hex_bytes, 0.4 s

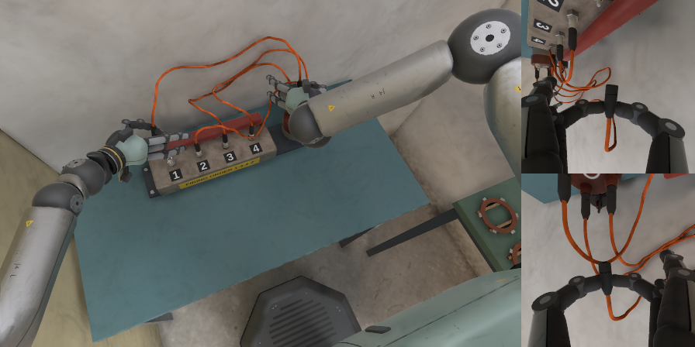R 137 661 557, -3 45 89, -99 8 -7, 9, tips 0 -16 128, 23 78 145, 0 10 130, -23 77 146. L -227 684 424, 38 47 80, -89 -7 46, 9, tips 0 17 128, 23 -77 146, 0 -10 130, -23 -84 143. Base. Camera 927, 5 91 41, 100 -5 0

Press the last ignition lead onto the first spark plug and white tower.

BB680A8BC8AF6A59B9FFF800800800800800800800800800800800800B476FA94678D6D6709FFF80084283480081B80D80079785F80081580F800800800
